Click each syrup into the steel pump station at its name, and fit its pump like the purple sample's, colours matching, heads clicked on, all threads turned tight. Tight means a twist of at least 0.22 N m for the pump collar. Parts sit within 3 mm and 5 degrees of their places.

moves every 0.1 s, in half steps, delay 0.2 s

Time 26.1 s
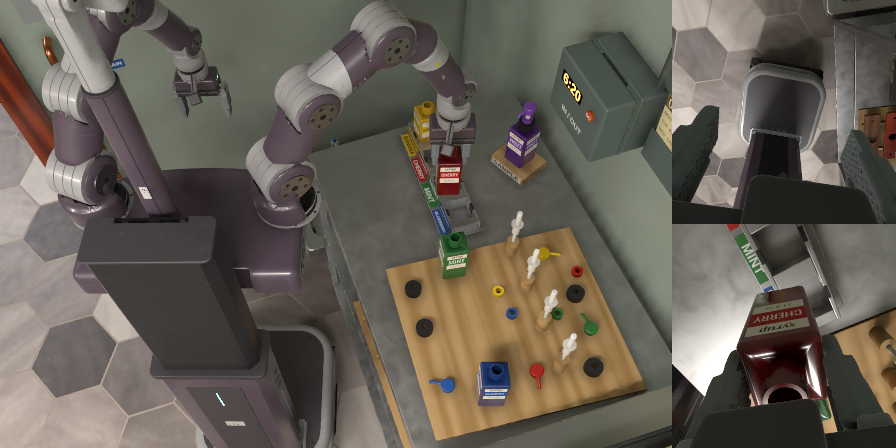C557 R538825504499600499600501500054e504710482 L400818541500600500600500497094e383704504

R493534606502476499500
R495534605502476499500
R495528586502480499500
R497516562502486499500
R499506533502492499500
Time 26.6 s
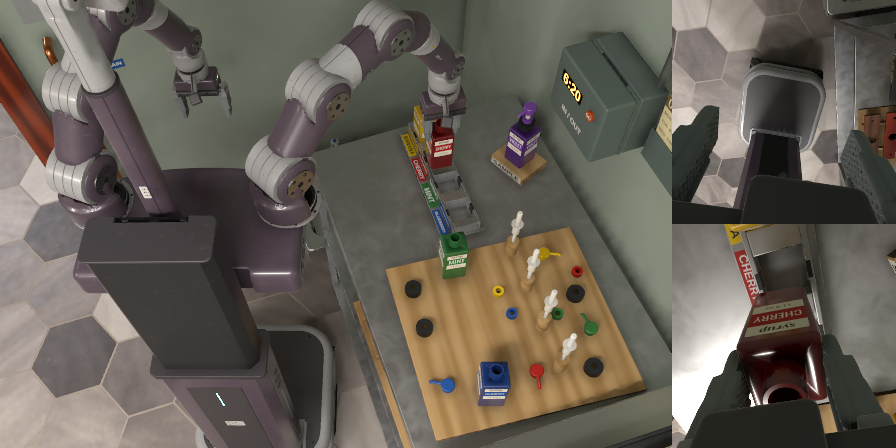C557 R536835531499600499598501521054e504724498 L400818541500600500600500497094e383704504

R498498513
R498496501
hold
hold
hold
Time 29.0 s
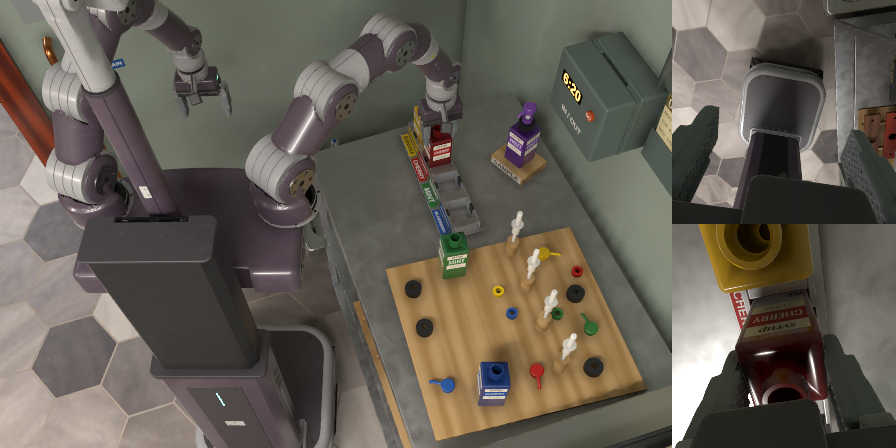C557 R536849535499600500597501524056e506737503 L400818541500600500600500497094e383704504

R498520497
R498526497
hold
hold
R497514499
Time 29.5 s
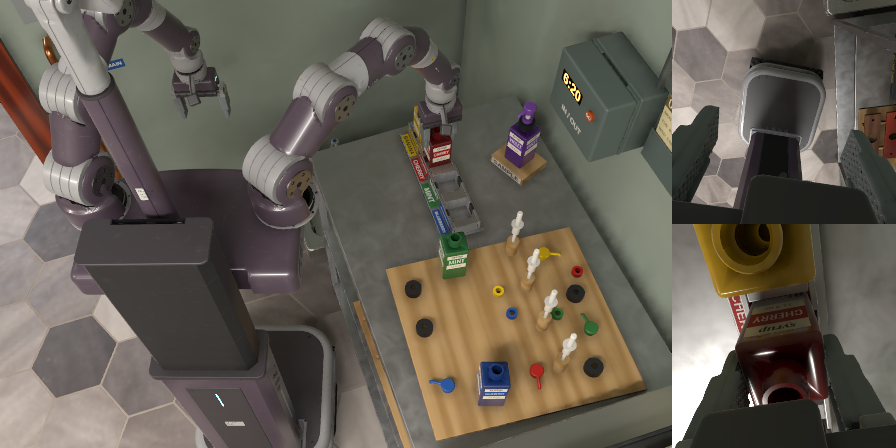C557 R536850535499600500597501524056e507739503 L399818541501600501600499497094e383705504

R496504498
R497496499
R497490499
R497488499
hold
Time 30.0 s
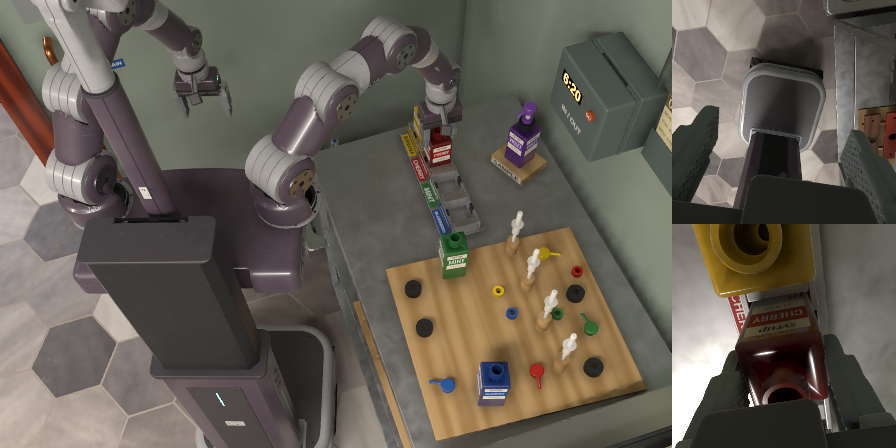C557 R536850535499600500597501524056e506737503 L400818541500600500600500497094e383705504

hold
R496494498
hold
hold
hold
hold
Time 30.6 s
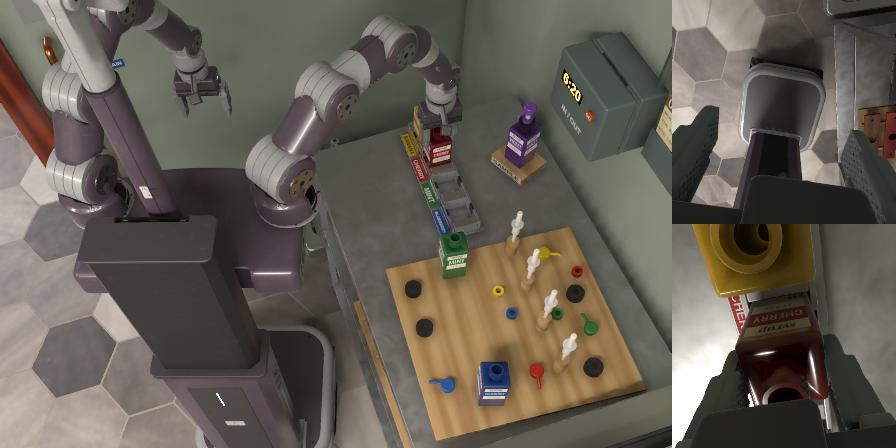C557 R536850535499600500597501524055e506737503 L400818541500600500600500497094e383704504

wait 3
R496496498500500500516
hold
hold
R499498498
hold
R499486498
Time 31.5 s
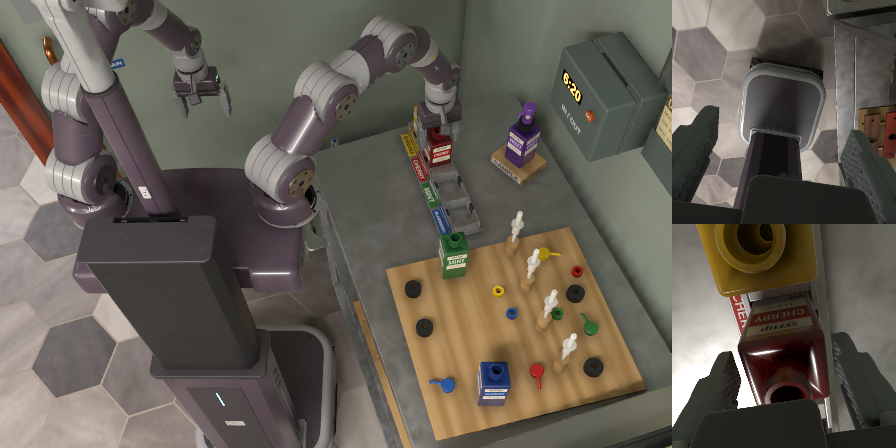C557 R536849535499600500597501524071e506737503 L400818541501600500600499497094e383704504

R498468497
R498448489
R498436478500502500500
R501444451
R499464419500504500500
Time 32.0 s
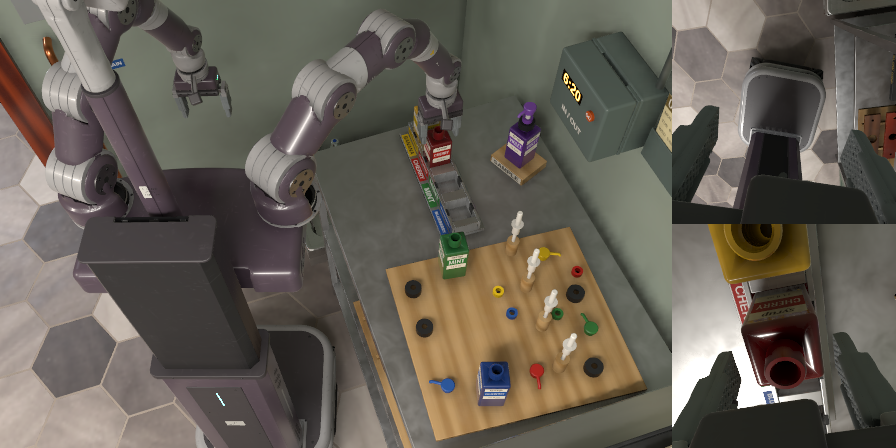C557 R536841533500600500597500524071e505729500 L400818541500600500600500497094e383704504

R501482395
R500490386498504501500
R501494383498504501500
R500496382500506500500
R501496379
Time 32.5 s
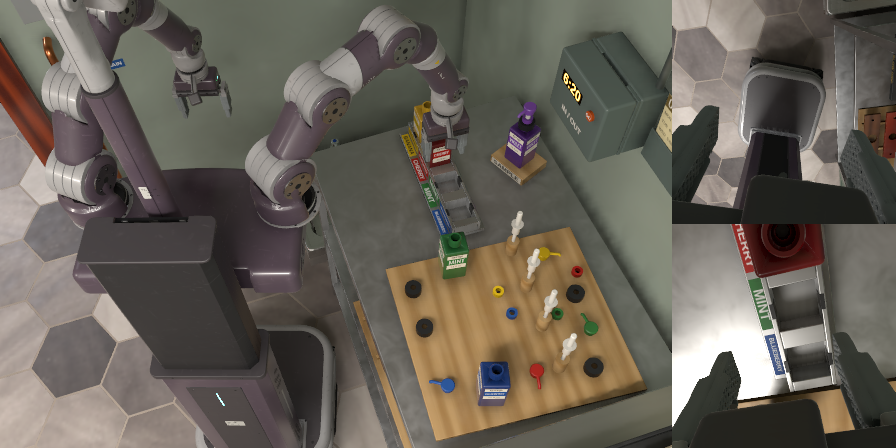C557 R538835508499600501598501521071e507719486 L400818541500600500600500497094e383704504

R502496381498504501500
R502496381497504499500
R501496379497506499500
R501494383
R501496391498504501500
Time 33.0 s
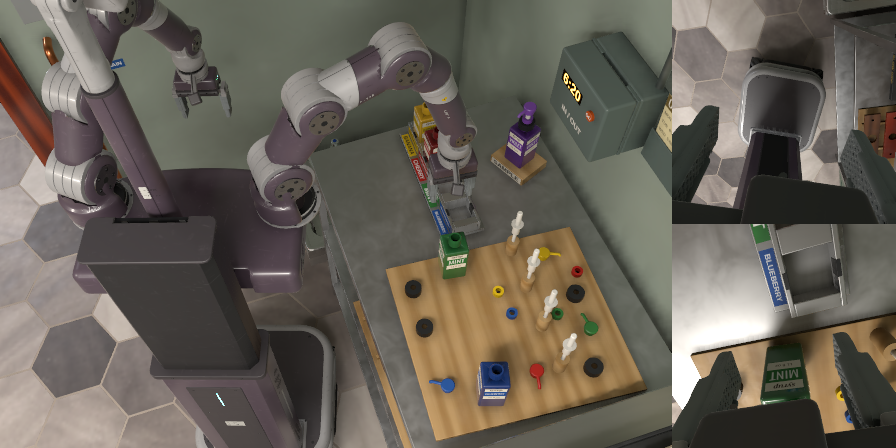C557 R539835478499600501599500516071e511714468 L400818541501600500600499497094e383704504

R500496409
R499498436
R499498466497502499500
hold
hold
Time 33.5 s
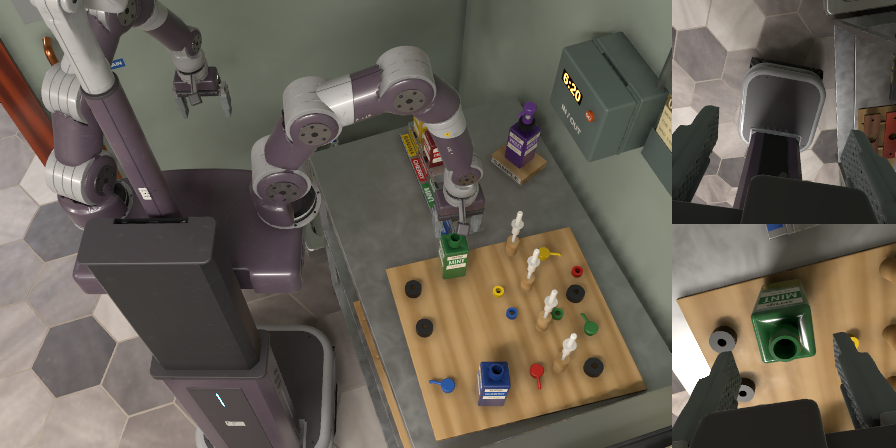C557 R540834459499600501599501514071e512712455 L400818541501600500600500497094e383704504

hold
R499514498
R499530498
R499544498
R499550498
